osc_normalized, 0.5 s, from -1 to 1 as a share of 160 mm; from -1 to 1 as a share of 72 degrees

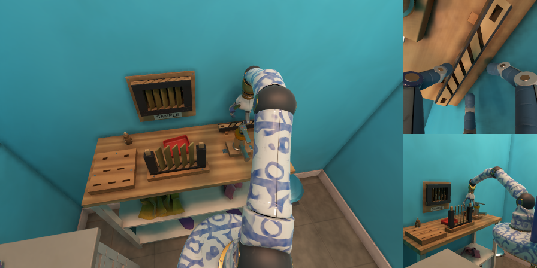R 657 -184 71, 11 -1 -99, 99 -1 11, 62, tips 0 -39 147, 34 19 147, -33 19 146. Base. Camera 18 137 708, 66 -12 -74, -18 -98 0

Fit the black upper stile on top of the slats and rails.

[-0.034, 0.005, -0.149, 0.001, 0.045, 0.007, 0.13, 0.000, 0.000, 0.000, 0.000, 0.000, 0.000, 0.000, 0.000, 0.000, 0.000, 0.000, 0.000]
